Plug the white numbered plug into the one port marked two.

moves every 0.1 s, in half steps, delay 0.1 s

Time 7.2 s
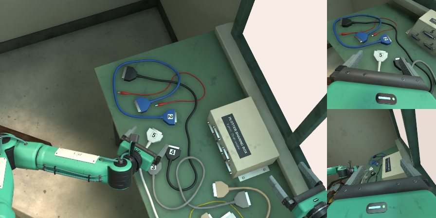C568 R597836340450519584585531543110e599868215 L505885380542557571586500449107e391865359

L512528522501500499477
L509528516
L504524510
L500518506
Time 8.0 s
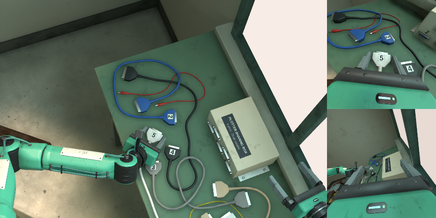C568 R597836340450519584585531543110e599868215 L508895386542556571586500449062e393867358

hold
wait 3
L497498500
hold
hold
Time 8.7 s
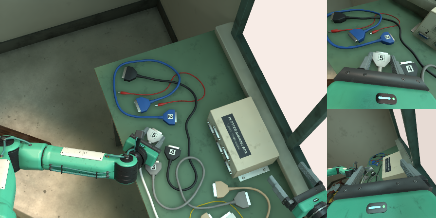C568 R597837340450519584585531543110e599868215 L508895386542557571586500449053e393867358

L506476500499504499500
L516456499499508499500
L531450498500518500500
L545454496500530500500
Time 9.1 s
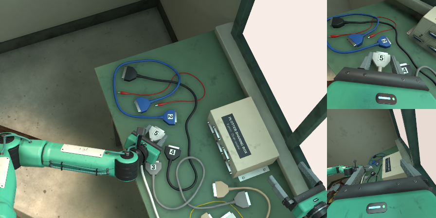C568 R597836340450519584585531543110e599868215 L511889386545557569584500445053e394865359

L553468494500536500500
L554486496500536500500
L554498496500536500500
L555504495499536499500
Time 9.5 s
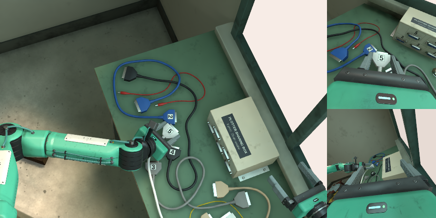C568 R597837340450519584585531543110e599868215 L523884386561557555567501426053e397858365

L554512496499536499500
L552518497499536499500
L555520500501532499500
L555520503500528500500
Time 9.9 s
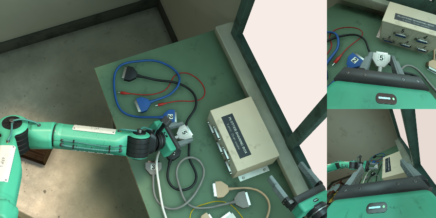C568 R597836340450519584585531543110e599868215 L536887385574557537545500411053e401852369

L547514506500518500500
L534504509
L517500506
hold
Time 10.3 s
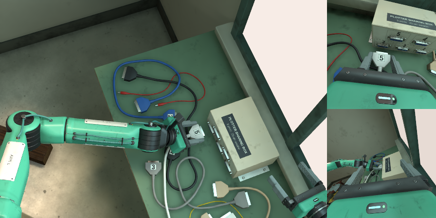C568 R597837340450519584585531543110e599868215 L545890387577556529535500406053e410849371

hold
hold
hold
L507498502
L517500503
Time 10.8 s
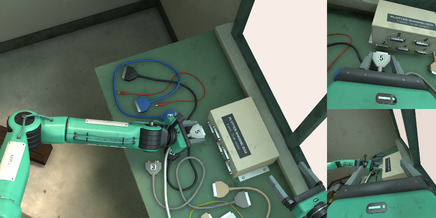C568 R597837340450519584585531543110e599868215 L545890387577556529536500407053e410848371

L517500503
L514500503
L511498503
L508498503
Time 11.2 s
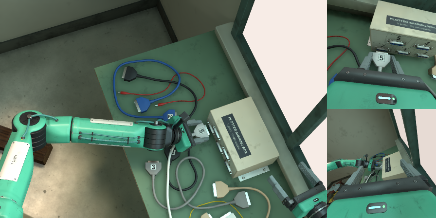C568 R597837340450519584585531543110e599868215 L549891388577557529535500407053e414848371

L507496502
L504496502
L507498502
L508498503
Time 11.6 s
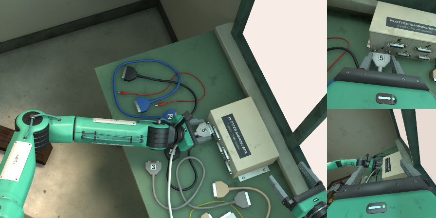C568 R597836340450519584585531543110e599868215 L551891389577557530536500407053e416848371

L511498503
L513498505500500497500
L517498506
L520498506
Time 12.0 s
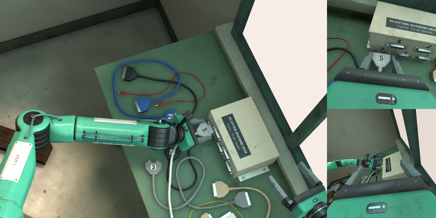C568 R597836340450519584585531543110e599868215 L551891389577557529536500407053e417847371

R500500500 L521498508
L521498508502500496500
hold
L517498506
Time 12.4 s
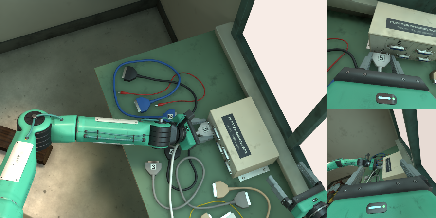C568 R597836340450519584585531543110e598868216 L553891389577557529536500407053e419847371

hold
hold
L511498503
R501500499 L503498500
L499500499501500499500e497512494
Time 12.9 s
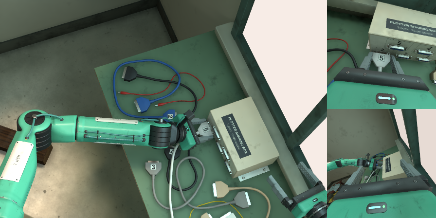C568 R597836340450519584585531543110e599868216 L553891389577557529536500407053e418847371

L496500496
hold
R497496497
R496496498 L494500497
R496498498 L496500496
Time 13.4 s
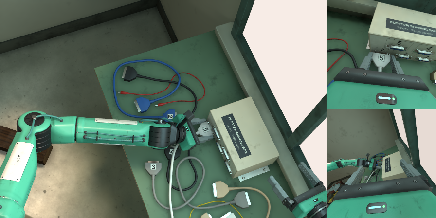C568 R598836340450519584585531543110e599868215 L553891389577556530536500407053e417849371

L496498498500500500500
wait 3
L497498500
hold
hold
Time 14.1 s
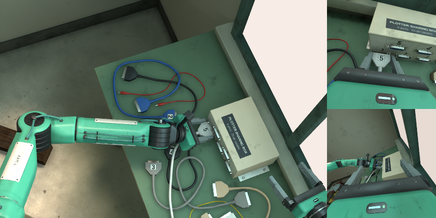C568 R597837340450519584585531543110e599868215 L553891389577556530536500407053e417849370

hold
L496498498500500500513
hold
hold
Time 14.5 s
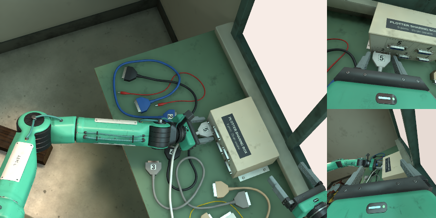C568 R597837340450519584585531543110e599868215 L552891389577556530536500407066e417849370

L487492493
L471482486500500500508
L455470482
L444456479500500500508
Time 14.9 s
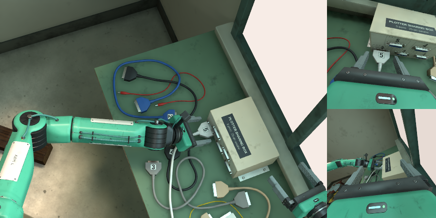C568 R598837340450519584585531543110e599868215 L548888388577556530536500407074e414848371

L440444477
L441438478500500500508
R497498500 L448440480
L458450482
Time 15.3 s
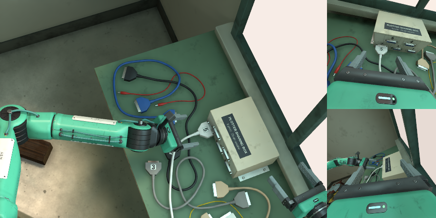C568 R597837340450519584585531543110e599868215 L536876383577556530536500407090e402843373

L472468488
L487486495
hold
hold
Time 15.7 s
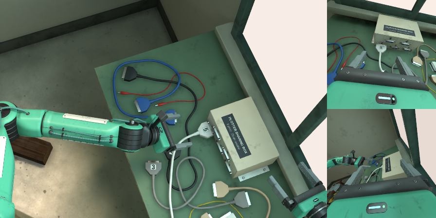C568 R597837340450519584585531543110e599868215 L531871381577557530536500407090e396839374

hold
hold
hold
hold
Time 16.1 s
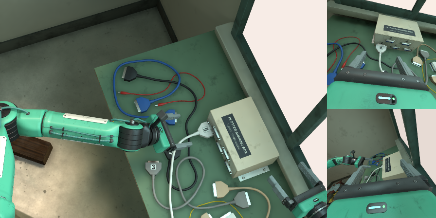C568 R597837340450519584585531543110e599868215 L531871381577557530536500407090e396839374

hold
hold
hold
hold
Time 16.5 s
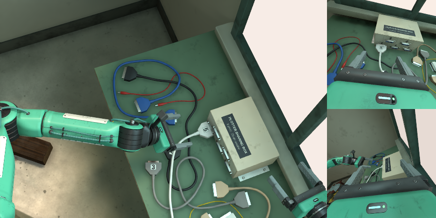C568 R597837340450519584585531543110e599868215 L531871381577557530536500407090e396839374

done
